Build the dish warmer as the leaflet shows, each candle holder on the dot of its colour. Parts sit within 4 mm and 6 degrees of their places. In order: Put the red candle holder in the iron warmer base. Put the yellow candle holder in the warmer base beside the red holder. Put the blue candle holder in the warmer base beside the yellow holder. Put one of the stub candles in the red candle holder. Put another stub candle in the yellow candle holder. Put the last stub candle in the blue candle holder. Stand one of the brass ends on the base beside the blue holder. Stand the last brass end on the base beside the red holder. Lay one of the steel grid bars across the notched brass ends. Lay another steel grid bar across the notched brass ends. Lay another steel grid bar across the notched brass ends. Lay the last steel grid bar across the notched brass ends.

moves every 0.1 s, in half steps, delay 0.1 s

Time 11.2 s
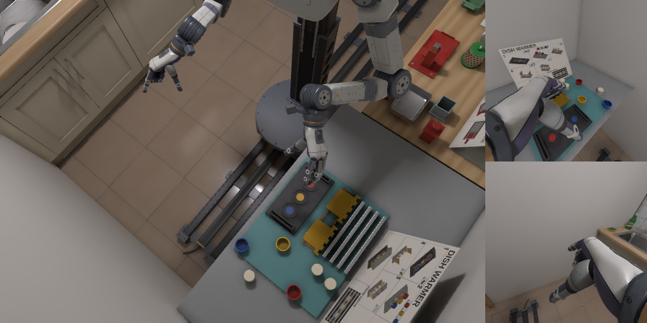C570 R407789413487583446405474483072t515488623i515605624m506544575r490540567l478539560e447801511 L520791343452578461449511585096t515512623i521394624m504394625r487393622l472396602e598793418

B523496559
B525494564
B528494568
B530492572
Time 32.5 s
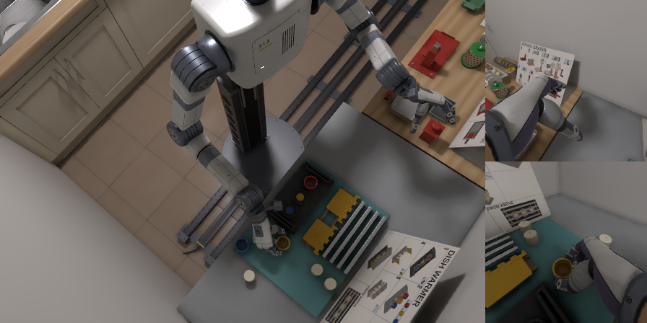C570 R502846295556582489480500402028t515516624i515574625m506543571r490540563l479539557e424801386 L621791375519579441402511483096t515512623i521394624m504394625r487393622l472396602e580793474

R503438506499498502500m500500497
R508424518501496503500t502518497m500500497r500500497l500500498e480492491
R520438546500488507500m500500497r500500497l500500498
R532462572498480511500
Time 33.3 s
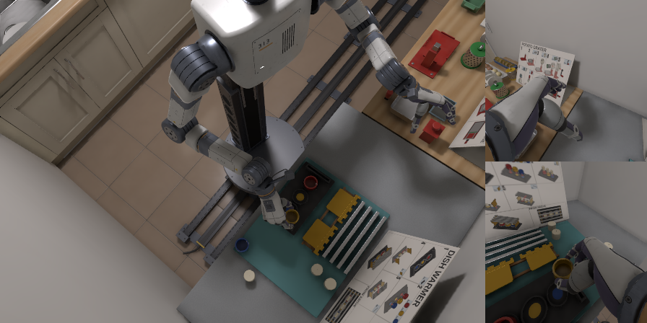C570 R513830320546589500502499400028t515516624i514574625m506544564r491540558l479540552e420799390 L621791375519578441402511483096t515512623i521394624m504394625r487393622l472396602e580793474

R537512584500476512500
R535526576501480510500
R524538551500486507500m500501500r500501499l500501499
R510542522
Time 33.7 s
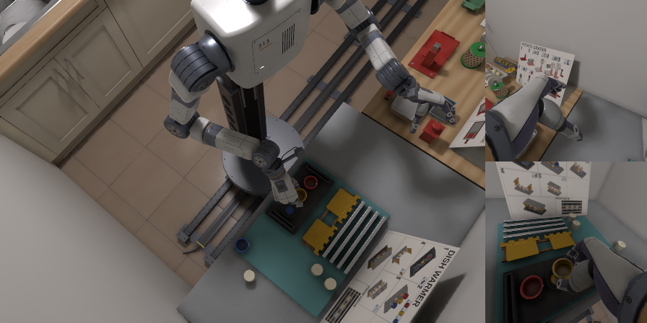C570 R519836335538592506516499401028t515516624i514574625m506545563r490541557l478542551e422800394 L621791375519578441402511483096t515512623i521394624m504394625r487393622l472396602e580793474

R503530506502498501500
Rr500502499
hold
hold
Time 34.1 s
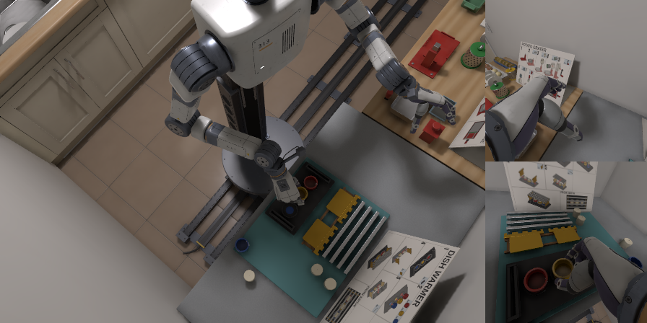C570 R520839336538592507517500401029t515516624i514574625m506545563r490543556l478542551e422800395 L621791375519579441402511483096t515512623i521394624m504394625r487393622l472396602e580793474

hold
hold
R500506496498498499500
R500512496497498501500
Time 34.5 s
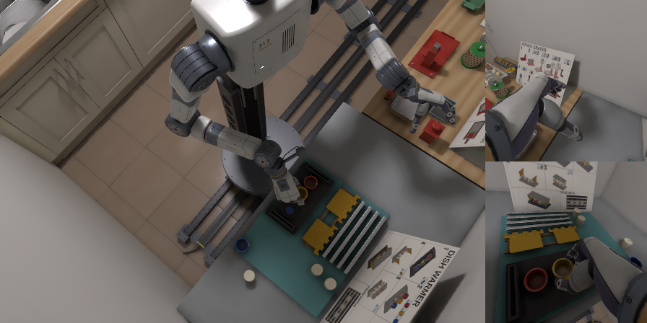C570 R520840336538592507518500402029t515516624i514574625m506545563r490543555l478542550e422800395 L621791375519578441402511483096t515512623i521394624m504394625r487393622l472396602e580793474

R501512498
R503510499
R506508501501500498500
R508506502501500494500
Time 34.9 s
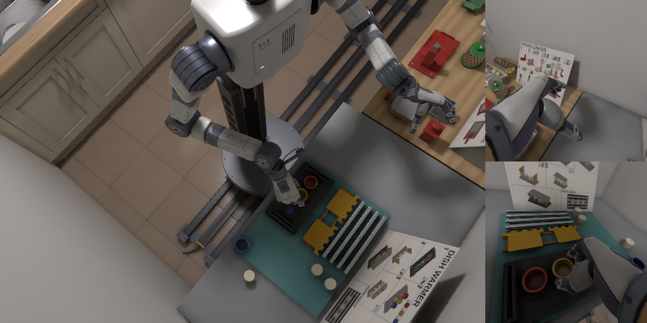C570 R520842336538592506518499402029t515516624i514574625m506545563r490543555l478542550e423800395 L621791375519578441402511483096t515512623i521394624m504394625r487393622l472396602e580793474

R502508501504500486500
R492512498506500478500e467490497
R488512497505500475500e463488497
R489512498504500477500e469488501
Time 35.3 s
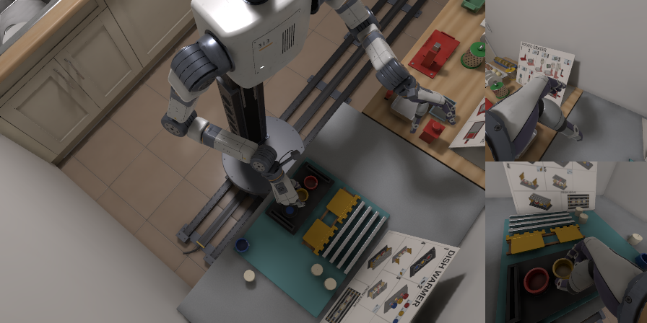C570 R520844336551586509518500402029t515516624i514574625m506545563r490543555l478542550e417798395 L621791375519578441402511483096t515512623i521394624m504394625r487393622l472396602e580793474

R495506497501500487500e483492502
R498502499
hold
hold
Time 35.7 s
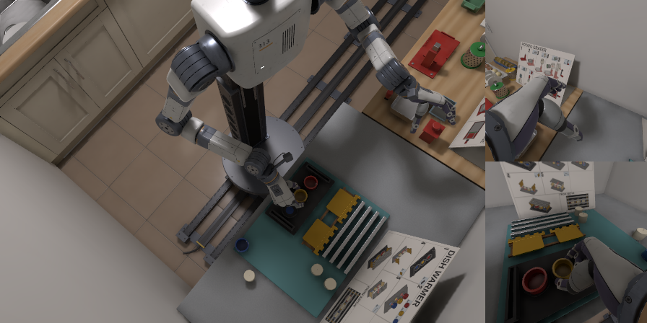C570 R519845336556583510518499402029t515516624i514574625m506545563r490543555l478542550e415797395 L621791375519578441402511483096t515512623i521394624m504394625r487393622l472396602e580793474

Rt500513498i502487497
Rt500505500i501495500
Rt500499500i500501500
Rt500497500i500503500
Rt500495500i500505500
Rt500491500i500511500m500499505r500498504l500498504
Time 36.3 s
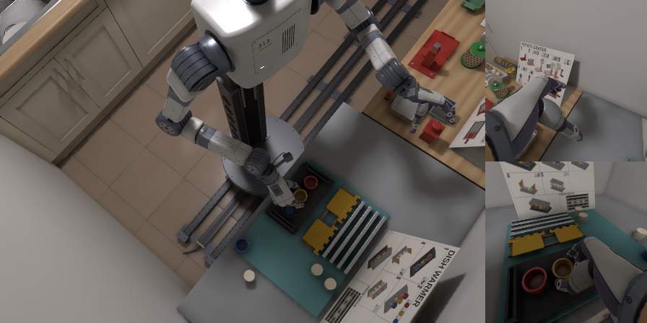C570 R519845336556583510518499402032t515513624i515576626m506545563r490543555l478542550e415797395 L621791375519578441402511483096t515512623i521394624m504394625r487393622l472396602e580793474

Rt500495500i500509500m500498507l500499503
Rt500498500i500505500m500498507r500498507l501498506
R500496500t500501500m500500506r500499504l500499502
R497478501m500500504l501498503
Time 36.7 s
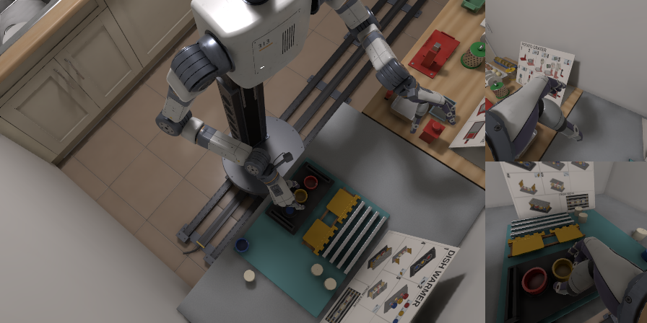C570 R519845335556583509518499402042t515508624i514585626m506543570r490541561l478540555e415797395 L621791375519578441402511483096t515512623i521394624m504394625r487393622l472396602e580793474

R494458499m500500503r500500502l501499503
R478438490502504501500
R460430481501510503500r500500502
R439452469501516503500r500500502l500500501e463482500
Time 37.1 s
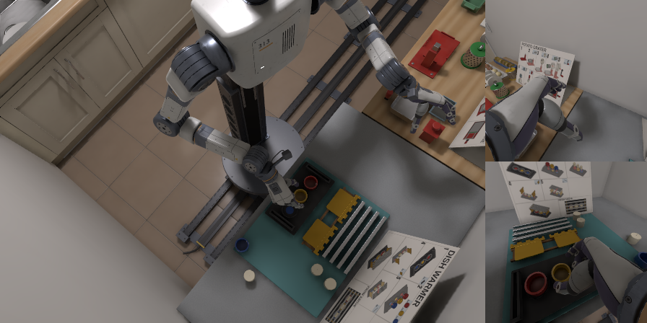C570 R517836334556583509517499401041t515508624i514585626m506543574r490541564l479539558e413796394 L621791375519578441402511483096t515512623i521394624m504394625r487393622l472396602e580793474

R423478458501522505500e460478502
R415492451501524505500
R413494450500524504500
R412496452501526505500
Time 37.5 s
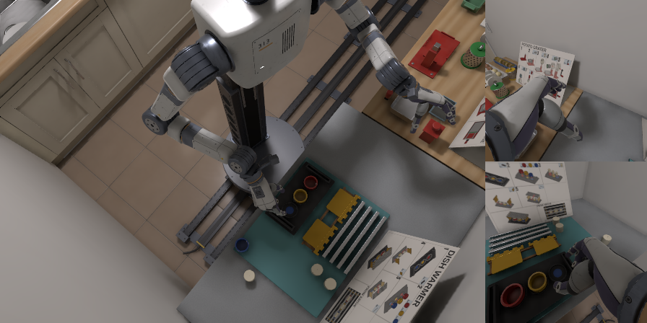C570 R499829324553585500500501400041t515508624i514585626m506543574r490541566l479539559e403791396 L621791375519578441402511483096t515512623i521394624m504394625r487393622l472396602e580793474

R412496452501526505500
R413496450501526505500e475482504
R413496450501526505500e477484500
R415496451500524507500e481486501
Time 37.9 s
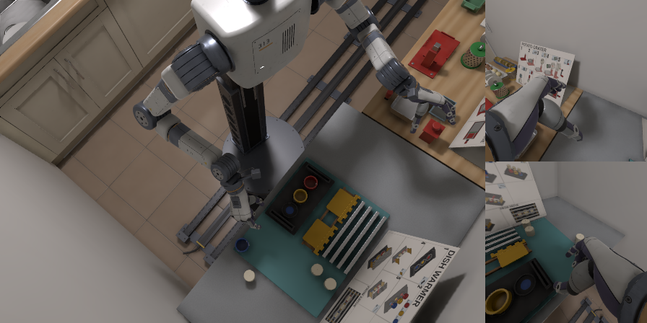C570 R480828313549586491480501402041t515508624i514585626m506543574r490541566l479539559e397787397 L621791375519578441402511483096t515512623i521394624m504394625r487393622l472396602e580793474

R415498451500524507500e486488501
R423510449500526504500e497496498
R438524451500524504500
R471536462500514504500
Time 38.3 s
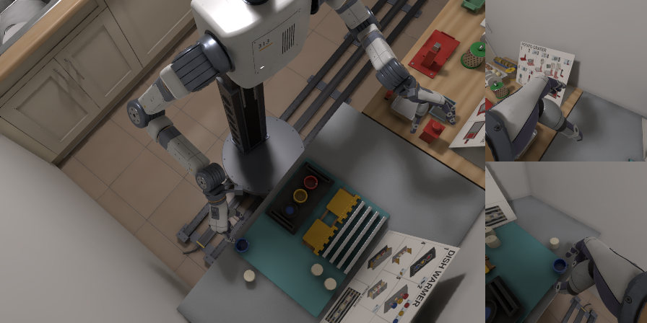C570 R462829302544588483463501407041t515508624i514585626m506543574r490541566l479539559e396785396 L621791375519578441402511483096t515512623i521394624m504394625r487393622l472396602e580793474

R500540479
R509528492
R505508499500502500500
hold
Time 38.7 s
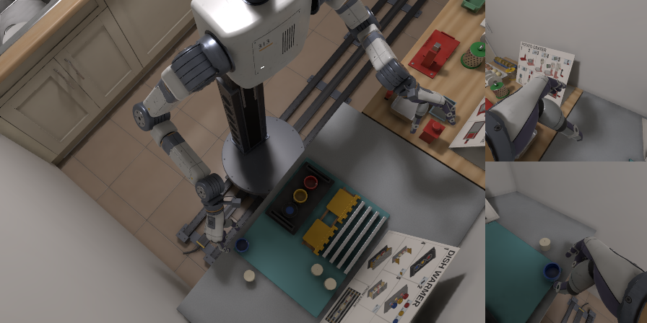C570 R461836298542589482459500409041t515508624i514585626m506543574r490541566l479539559e399788395 L621791375519579441402511483096t515512623i521394624m504394625r487393622l472396602e580793474

R499500502
hold
R500500500
hold
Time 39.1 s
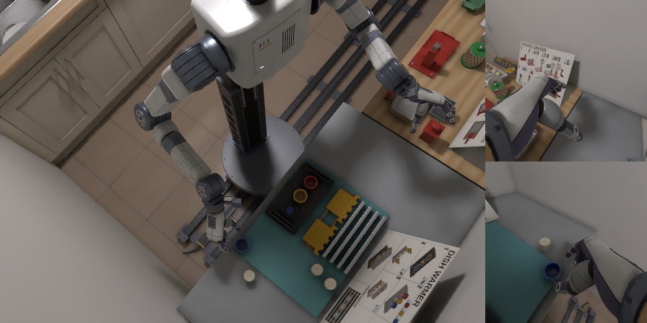C570 R461836298542589481458500409041t515508624i514585626m506543574r490541566l479539559e400788396 L621791375519578441402511483096t515512623i521394624m504394625r487393622l472396602e580793474

hold
R507516495
R517534491
R520542489
R520542489499498502500
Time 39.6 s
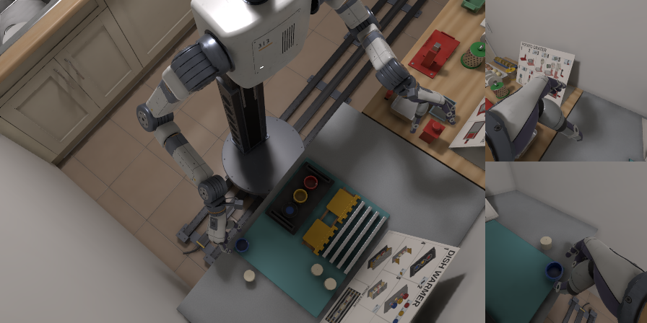C570 R463840297542589481458501409041t515508624i514585626m506543574r490541566l479539559e404791395 L621791375519578441402511483096t515512623i521394624m504394625r487393622l472396602e580793474

R518538492e521514491
R513528494e516510493
R506514497e508506498
Re504502500
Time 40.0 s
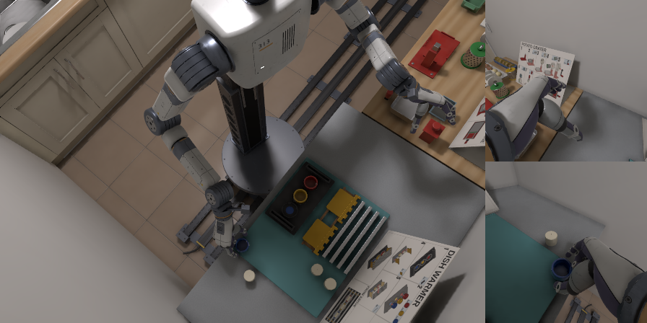C570 R467847295541589481459500409041t515508624i514585626m506543574r490541566l479539559e407794393 L621791375519579441402511483096t515512623i521394624m504394625r487393622l472396602e580793474

R500500500
hold
Rt500504500i500497500
hold
Rt500504500i500497500
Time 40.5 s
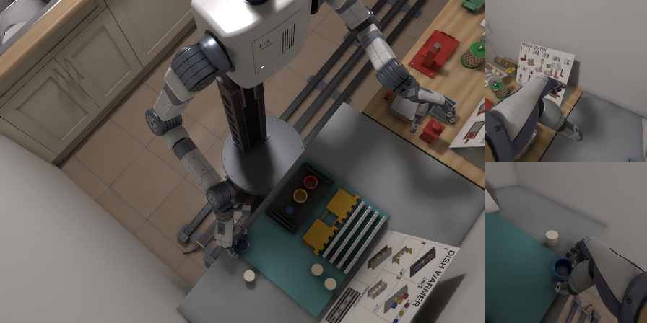C570 R467848295541589481459500409039t515510624i514584626m506543574r490541566l479539559e408794393 L621791375519578441402511483096t515512623i521394624m504394625r487393622l472396602e580793474

Rt500504500i500496500
Ri500496500
Rt500503500i500495500
Rt500503500i500494500
